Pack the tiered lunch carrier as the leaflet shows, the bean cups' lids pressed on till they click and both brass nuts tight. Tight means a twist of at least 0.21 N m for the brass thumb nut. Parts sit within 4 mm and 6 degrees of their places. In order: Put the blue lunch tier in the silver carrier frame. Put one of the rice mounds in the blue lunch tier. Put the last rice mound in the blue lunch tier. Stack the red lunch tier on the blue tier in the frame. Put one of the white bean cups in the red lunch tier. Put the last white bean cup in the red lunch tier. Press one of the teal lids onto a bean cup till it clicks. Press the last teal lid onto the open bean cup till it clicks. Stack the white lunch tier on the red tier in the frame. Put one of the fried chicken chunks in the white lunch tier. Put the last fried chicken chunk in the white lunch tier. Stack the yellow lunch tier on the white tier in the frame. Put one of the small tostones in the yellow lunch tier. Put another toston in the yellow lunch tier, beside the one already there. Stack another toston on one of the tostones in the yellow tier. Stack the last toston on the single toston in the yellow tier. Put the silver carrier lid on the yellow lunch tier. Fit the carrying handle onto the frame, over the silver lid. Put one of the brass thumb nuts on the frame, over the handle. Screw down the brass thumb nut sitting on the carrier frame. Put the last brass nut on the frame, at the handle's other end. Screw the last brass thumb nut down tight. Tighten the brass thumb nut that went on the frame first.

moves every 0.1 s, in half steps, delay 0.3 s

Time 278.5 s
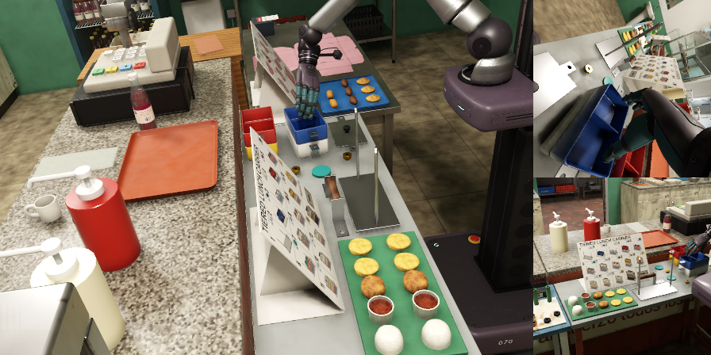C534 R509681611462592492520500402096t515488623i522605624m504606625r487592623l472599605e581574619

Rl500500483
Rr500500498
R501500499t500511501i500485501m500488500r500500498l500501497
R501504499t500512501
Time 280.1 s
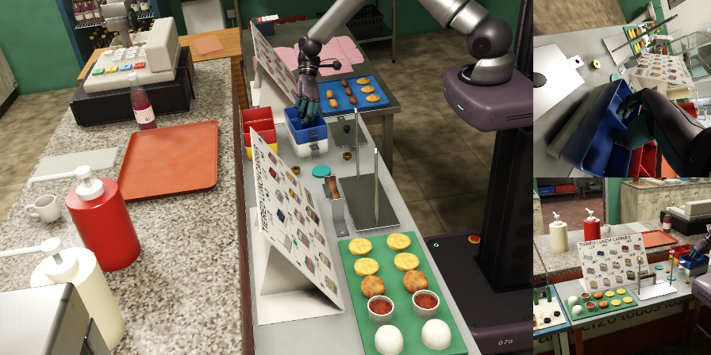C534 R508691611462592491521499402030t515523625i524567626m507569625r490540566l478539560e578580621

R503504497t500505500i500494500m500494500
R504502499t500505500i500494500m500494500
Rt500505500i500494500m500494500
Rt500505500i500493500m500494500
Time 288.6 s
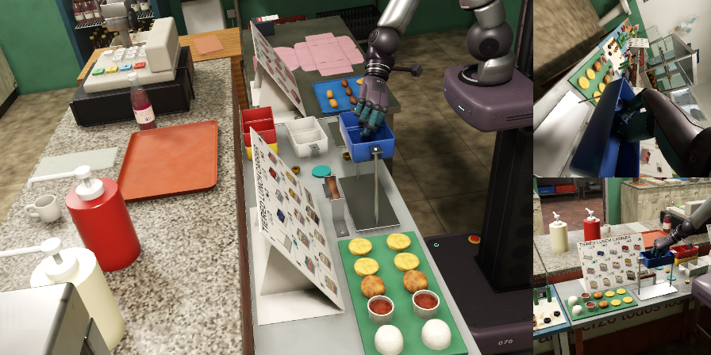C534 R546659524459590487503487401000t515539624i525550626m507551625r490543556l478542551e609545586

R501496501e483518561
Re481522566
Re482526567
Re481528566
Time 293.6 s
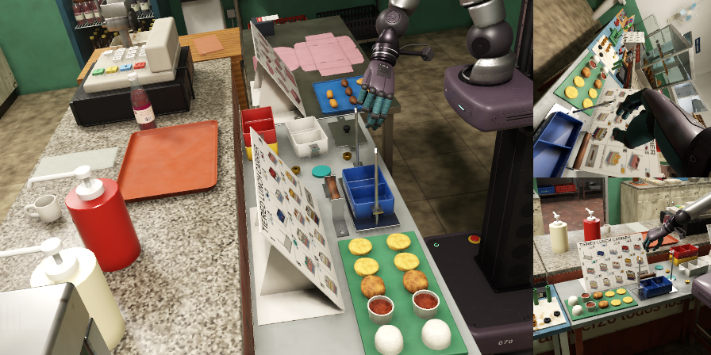C534 R548643512462592492493489401023t515528624i523566625m506566625r490540566l479540559e615545594

R511498423497518494500t500486500i500514500m500514500e492500437
R512500424497516494500i500511500
R512500424497516494500t500499500i500501500m500501500
R513502421499516493500t500490500i500510500m500510500
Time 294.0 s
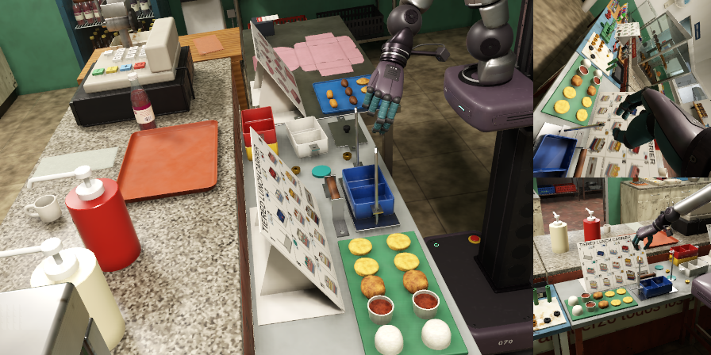C534 R549640498466594496482490402029t515525624i524569625m506569625r490540566l478539560e617542581

R514504417499518493500e504508424
R516504416499518493500e503510422
R515508409499520493500i500503500e504514415
R517512393498524491500e510522397
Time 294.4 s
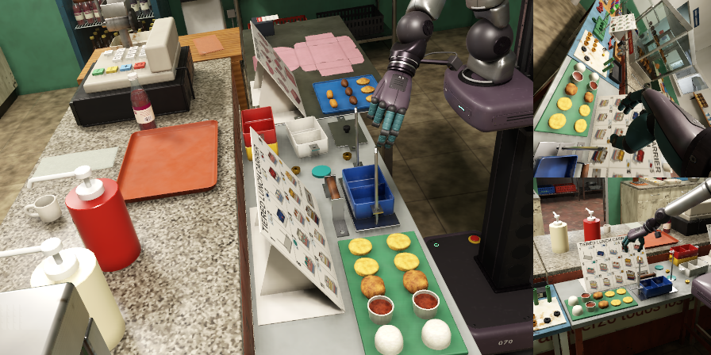C534 R551640485469595499472490404051t515514624i524580625m506580625r490540566l478539560e617543570

R518520376498528491500
R520526367498530489500
R521530362498530489500
R521536365498530489500
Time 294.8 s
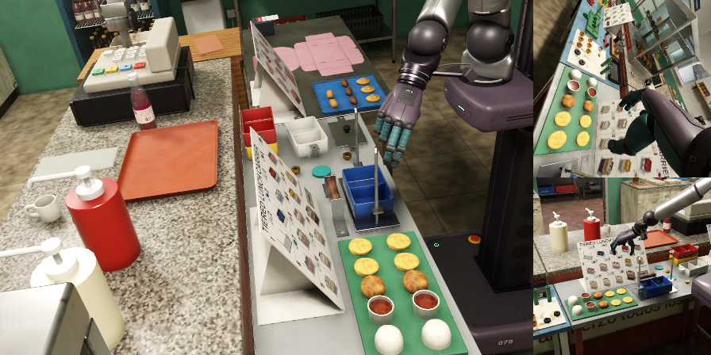C534 R553642470474596502462491408068t514505624i524589625m506589625r490540566l478539560e617545556

R521546368498528491500
R519556372498528491500
R519566378498526491500
R519576383498526491500
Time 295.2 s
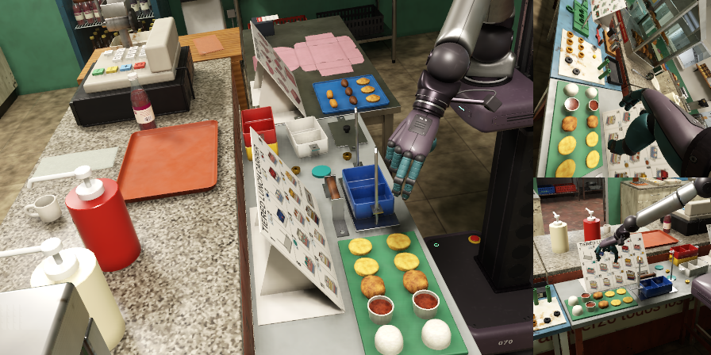C534 R556647449481598505447494416069t514505624i524589625m506589625r490540566l478539560e619552536

R517586393498524491500
R515598403498520491500
R513610416498518491500
R509620433497514494500
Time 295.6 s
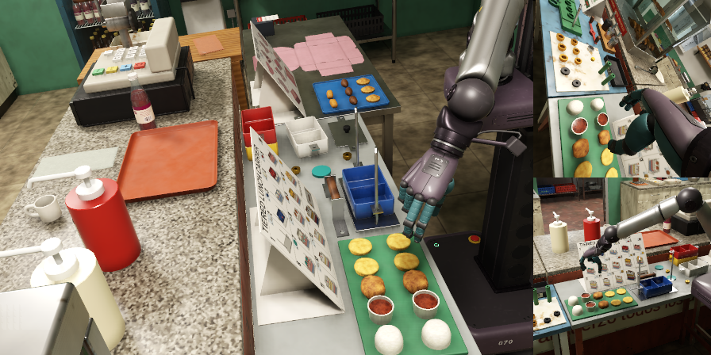C534 R559657428487599507434497425069t514505624i524589625m506589625r490540566l478539560e621566517

R508624449499512496500
R507620466499508499500
R507608478
R505586488497502500500
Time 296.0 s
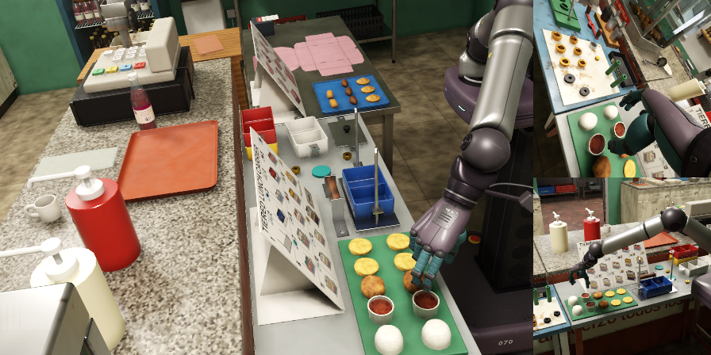C534 R561674413493599507426500433069t515505624i524589625m506589625r490540566l478539560e620585502

R503560495
R501532501
R501514501
R503504503500500500500
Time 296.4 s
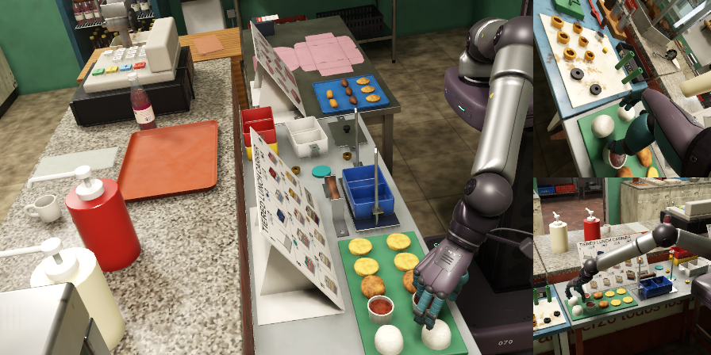C534 R562692408494600508424501435069t515505624i524589625m506589625r490540566l478539560e619599496

hold
hold
hold
Rt500498501i499502501m499496499
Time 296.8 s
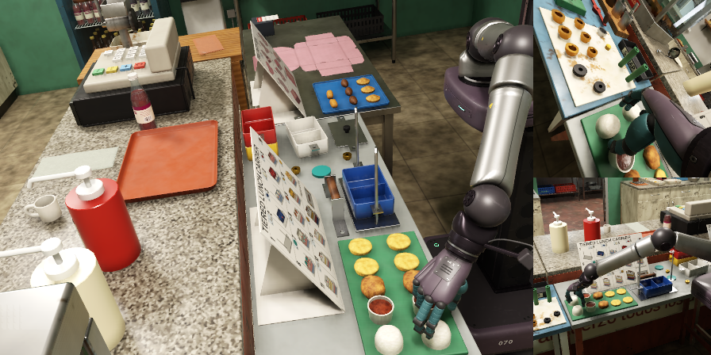C534 R562697408494600507424500435069t515505624i524589625m506589625r490540566l478539560e619602495

Rt501493501i497507501m499482492
Rt501488500i494512500m499461473
Rt501486498i494512498m500462459
Rt500490498i495508497m502477464
Rm501493480
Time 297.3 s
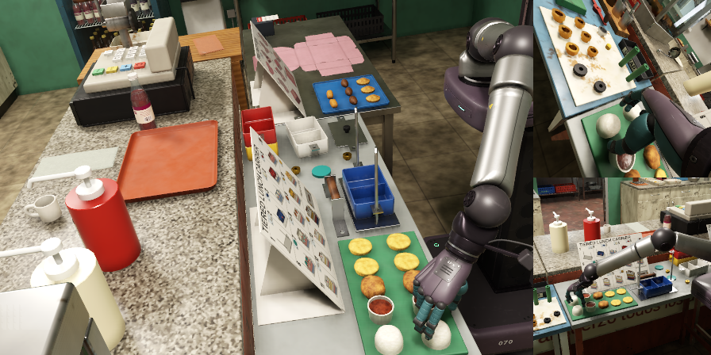C534 R562697408495600507424500435070t515502625i522592626m506582623r490540566l478539560e619602495

Rm500498493
Rt500499500m500500494
R500498503t500506501i500498500
R500508503t500517501i500489500
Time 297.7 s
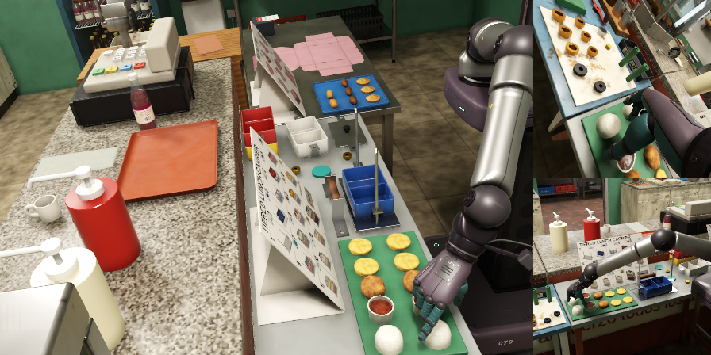C534 R562697408495600507424500435069t515489623i516601625m506544580r490540566l478539560e619602495

R500522503t500516501
R501538504t500506500i500493499
R501548504499502501500t500503500
R501546504t500501500
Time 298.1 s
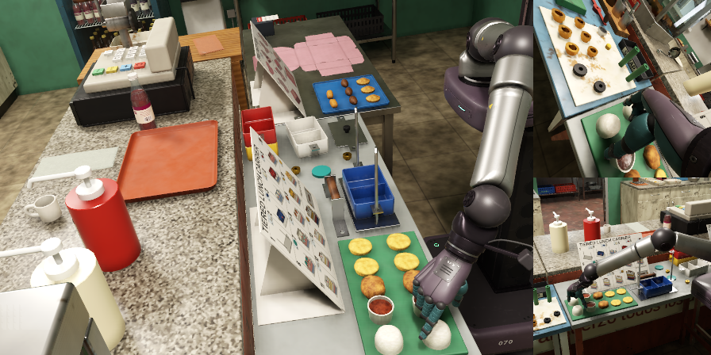C534 R562697408495600507424500435060t515495624i515596627m506544574r490540566l478539560e619603495

R503540503t500505500i500497500
R501524501t500505500i500496500
R501514501t500505500i500496500
R501504501t500505500i500495500
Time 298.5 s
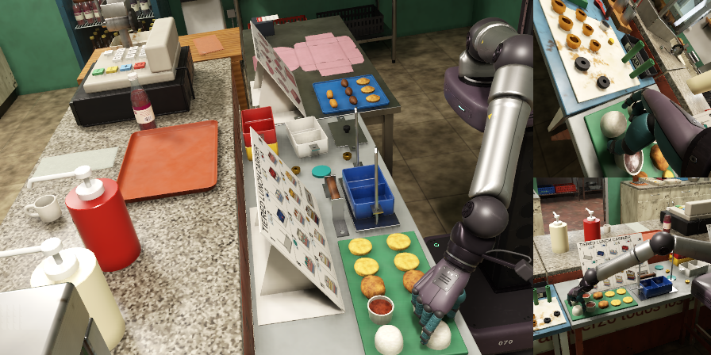C534 R562704408494600507423500436047t515504624i516589626m506544574r490540566l478539560e619607493

Rt500504500i500495500
Rt500504500i500495500
Rt500503500i500495500
Rt500503500i500495500
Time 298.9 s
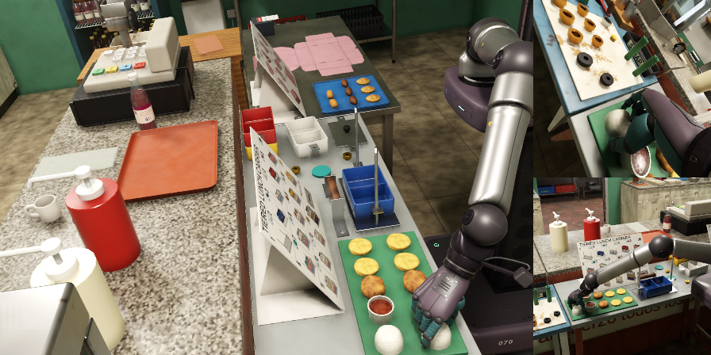C534 R562708408494600507423500436039t515510624i516584626m506544574r490540566l478539560e619610493

Rt500503500i500495500
Rt500501500i500499500
Rt500506499i500494499m500500499r500500499l501501499
Rt501512499i501488498m500500497r500500497l501500497
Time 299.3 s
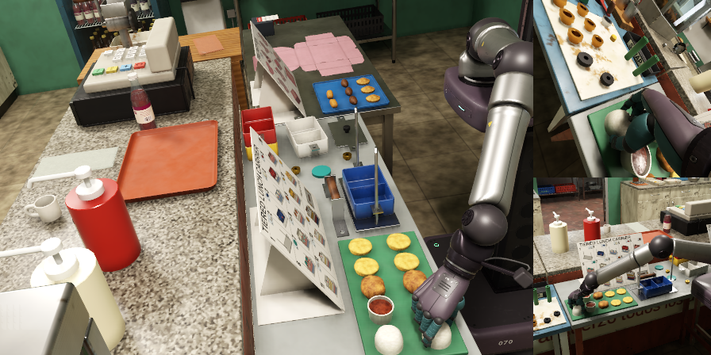C534 R562708408494600507423500436033t515514624i516578626m506544574r490540566l478539560e619610493

Rt501514498i501486497l501500497
R500492503i501487498m500500497r500500497l501500497
R500480503t501515498i501485498m500500497r500500497l501500497
R501458504m500500497
R503426506m500500497r500500497l500500498
R501396510
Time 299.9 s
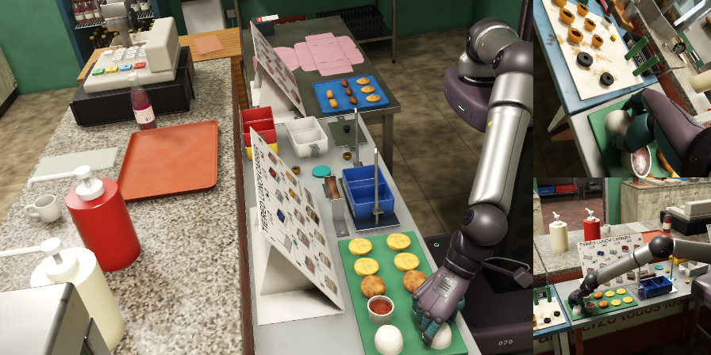C534 R562708408494600507423500436030t515515624i515576625m506544570r490540562l479539556e619610493

R500374518m501500497r500501497l500501498
R499364528
R496362541m500500497r500501498l500501498
R496366555
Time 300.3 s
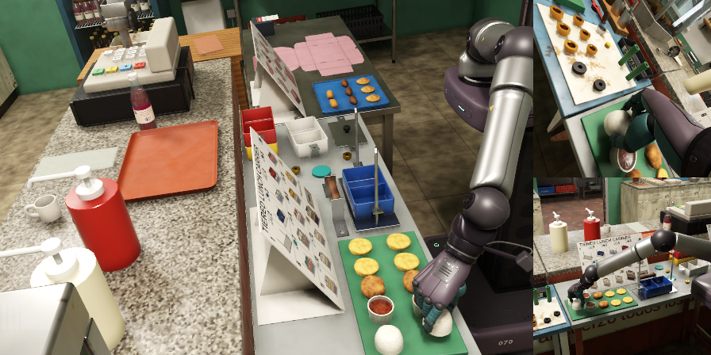C534 R562696409494600506423500436030t515515624i515576625m506544567r490540559l479539554e620603494

R492374569
R490382582t500515498m500501499r500501499l500501499
R488392594
R487402606
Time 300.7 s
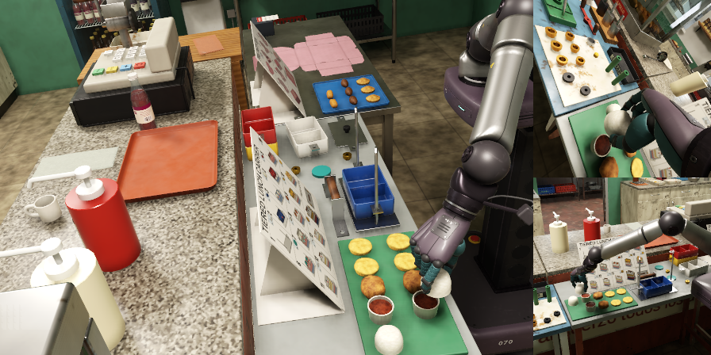C534 R561675415494600506423499436030t515515624i515576625m506544564r490541557l478540552e621586501

R487414617r499502499
R485424624
R485436629
R483444634
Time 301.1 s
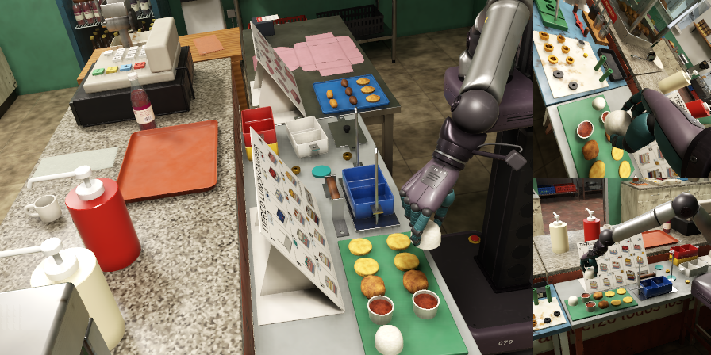C534 R559658430494600506423499436030t514516624i515576625m506545563r490542556l478541551e622569514

R483454636
R483462639
R483470639
R483476642
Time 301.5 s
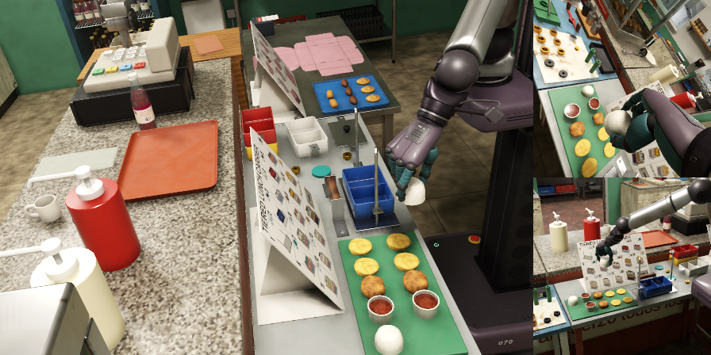C534 R556647450494600506423499436030t514516624i515576625m506545563r490543556l478541551e624555529

R483480642
R484484644
R483488642
R483496642
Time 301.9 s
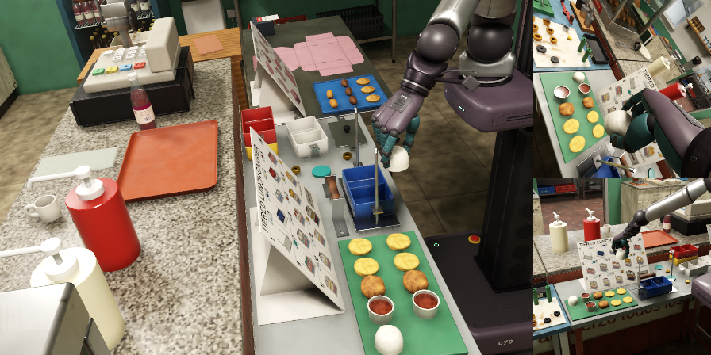C534 R552643473494600506423499436030t514516624i515576625m506545563r490543556l478541551e625547546

R483504642
R483516642
R483532636
R483548628
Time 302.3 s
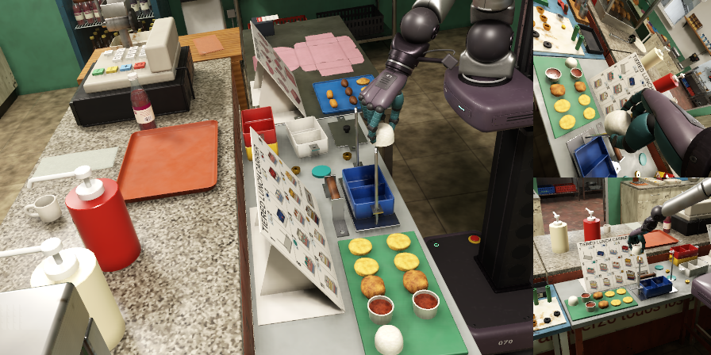C534 R549641495494600506423499436030t514516624i515576625m506545563r490543556l478541551e627542561

R486566613
R488576597
R492578575
R493570555
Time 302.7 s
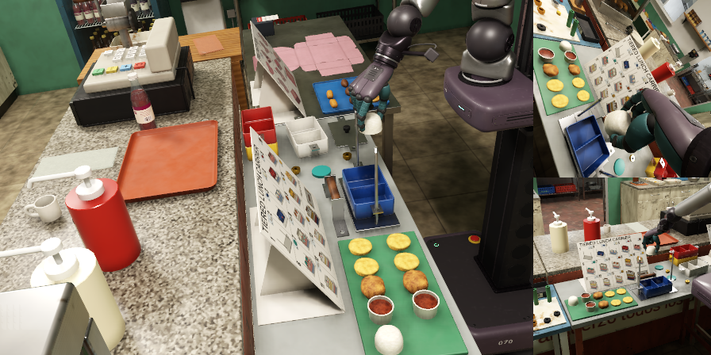C534 R546647517494600506423500436030t514516624i515576625m506545563r490543556l478541551e628541570

R495564542
R497562535501500499500
R498576534
R498598531
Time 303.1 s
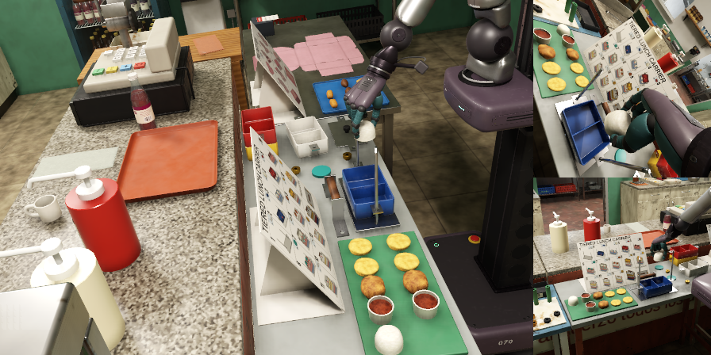C534 R545659528494600506423500436030t514516624i515576625m506545563r490543556l478541551e621542572

R499612525499500501500e344576605
R498614518e346594598
R501600510
R503578506
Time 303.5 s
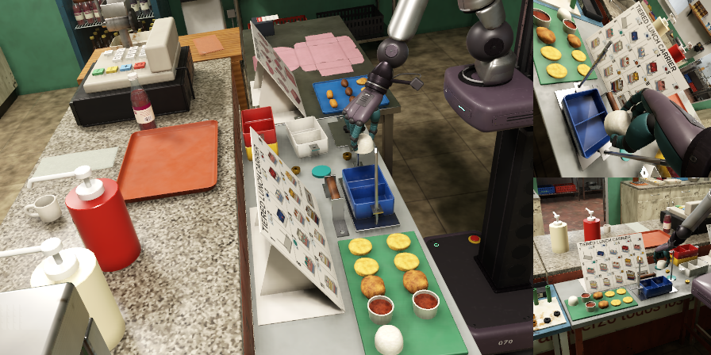C534 R544673533495600508423501436030t514516624i515576625m506545563r490543556l478541551e605546581

R503552503
hold
hold
hold
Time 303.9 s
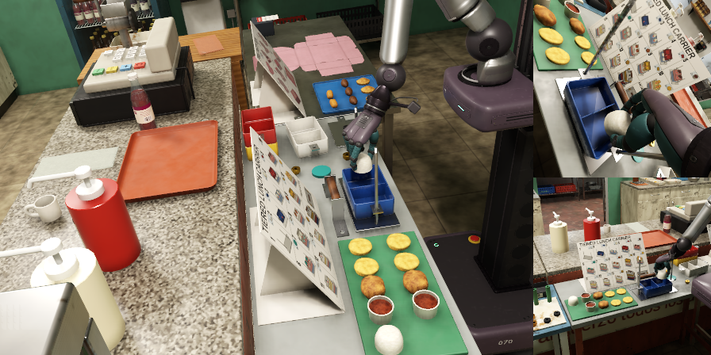C534 R544689535495600507423500436030t514516624i515576625m506545563r490543556l478541551e583560594

hold
R503500500
R503508500
R504522499
R504542499
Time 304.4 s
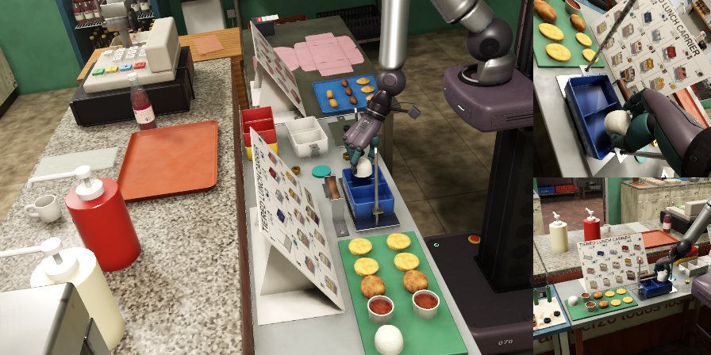C534 R544691535494600507423500436030t514516624i515576625m506545563r490543556l478541551e579564595

R506558500
R506560500
R504554502
R503542500e462552515
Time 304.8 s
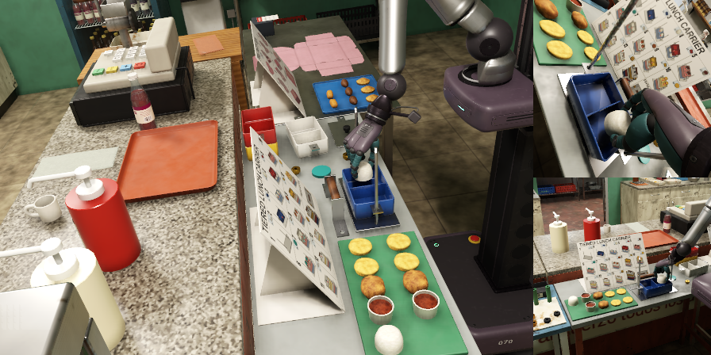C534 R544695535494600507423500436030t514516624i515576625m506545563r490543556l478541551e576567596

R503532500
hold
R501508501
Rt502515498
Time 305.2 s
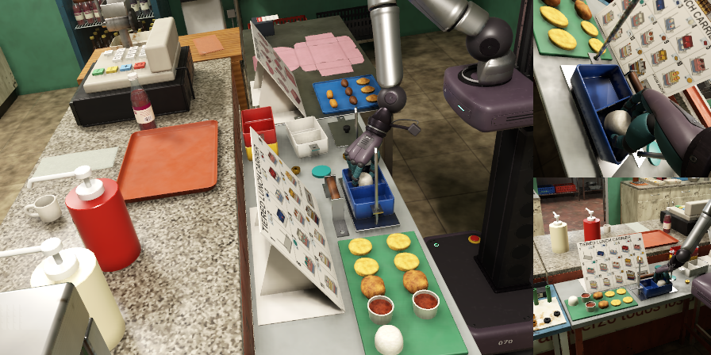C534 R544704534494600507423500436030t514516624i515576625m506545563r490543556l478541551e568577598

R501502501
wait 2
R501500501t501508499i501493499
R501498501t499500500i500499500
Rt500498500i500502500
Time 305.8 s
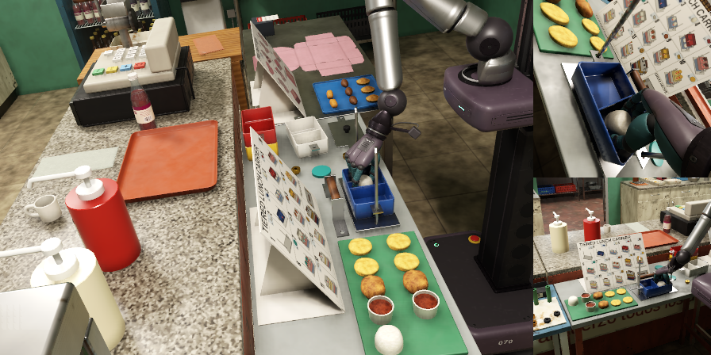C534 R544705534494600507423500436031t515515624i515576625m506545563r490543556l478541551e566580599

R501494501t500496500i500504500
R501482501t500494500i500508500m500499503r500499502l500499501
R503466500m500499507r501496503l501498505
R501436499t501498500i500504500m500498507r500499505l500499504
R502408496t501501500m500500506r500499503l500499503
R501384489i500499500m500500504r500500506l501499504
R502372482m500500503l501499504
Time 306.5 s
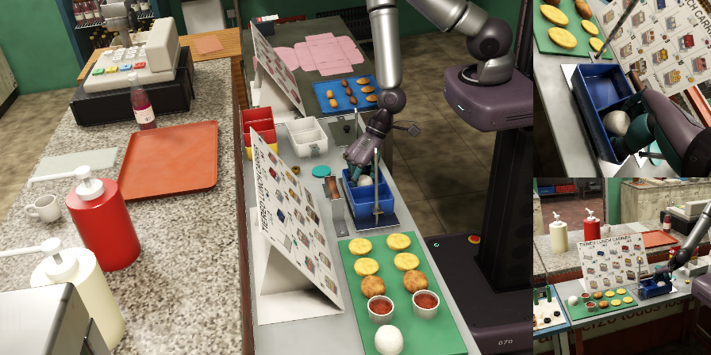C534 R544703535494600507423500436040t514509624i515584626m506544566r490542557l478540552e568577598

R503368470m500500502r500500504
R501370462499500499500r500500502
R499392457l500500501
R499418460
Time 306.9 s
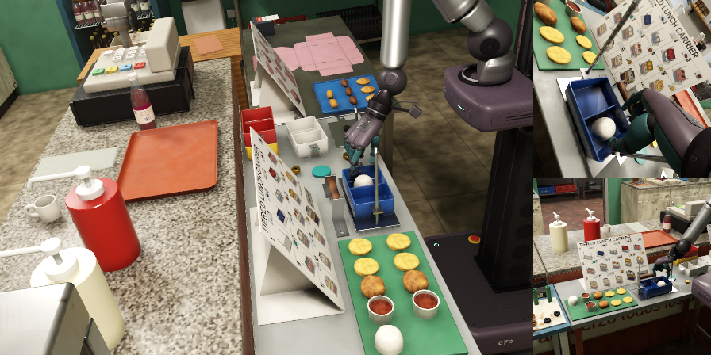C534 R544687533494600507423500436039t515510624i515584625m506543573r490540564l479539558e583560592

R500438465
R499448469497500500500
R499450469
R498448462
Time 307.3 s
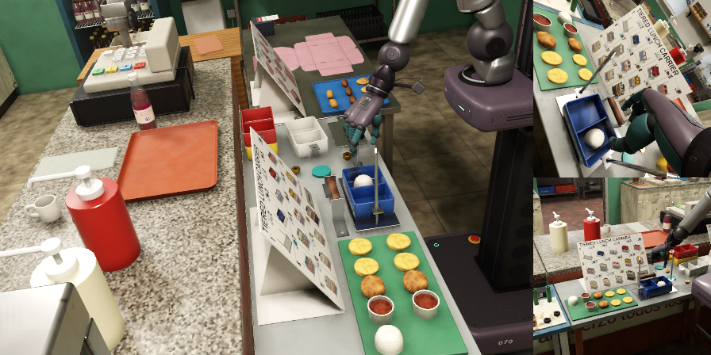C534 R544670527495600507423500436039t515510624i515584625m506544574r490540566l479539559e605546577

R498444450499500499500e555494451
R500442441e547496463
R498440426499500499500
R498438408499500499500t500499500i500502500
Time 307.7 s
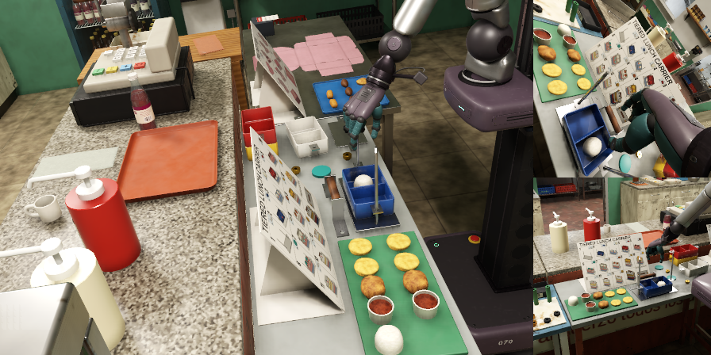C534 R544662521495600506423500436039t515510624i515584625m506544574r490540566l478539560e616543566

R496442388
R495448375497500497500t500498500
R496458367496500498500t500495500i500504500
R496468364496500498500t500496500
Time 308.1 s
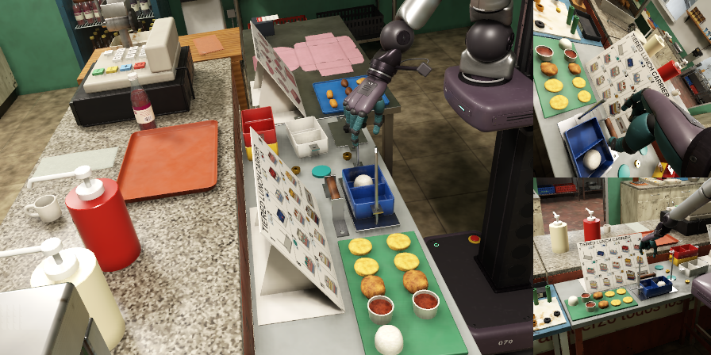C534 R543652510496600505423500436039t515510624i515584626m506544574r490540566l478539560e623543560

R497478362496500498500
R496486361496500498500
R496494361496500498500e494546406
R496500361496500498500e492552405
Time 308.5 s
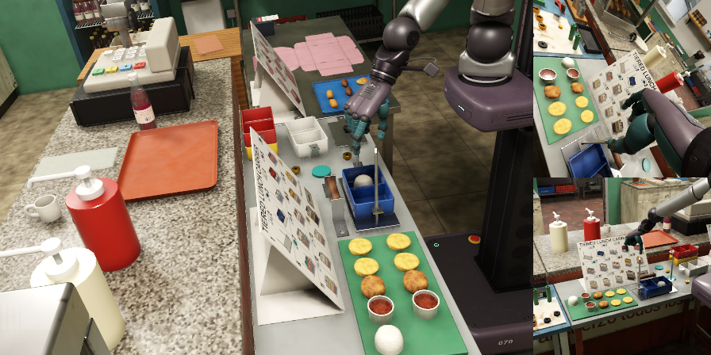C534 R542645489497600504423500436045t515506624i515588626m506544574r490540566l478539560e624546549

R496506361496500498500e489560405
R497514362496500498500e484566407
R496522364496500498500e479572408
R497532365496500498500e476580411
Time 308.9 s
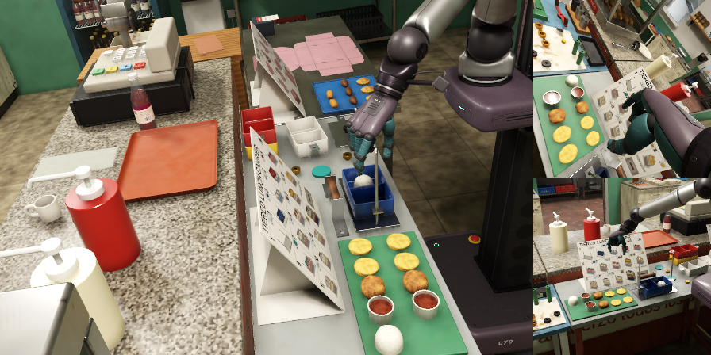C534 R541644466499600502423500436046t515505624i515589626m506544574r490540566l478539560e623552534

R497542368496500498500e475588412
R497554374496500498500e470598416
R496568382496500498500e469606420
R497582392496500498500e467614427
